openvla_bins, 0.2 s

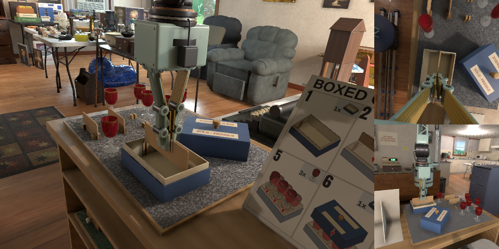R -45 31 589, -7 91 40, 78 -20 60, 1. Base. Camera 1169, 7 -91 -40

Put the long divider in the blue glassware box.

128 129 128 128 128 128 0 128 128 128
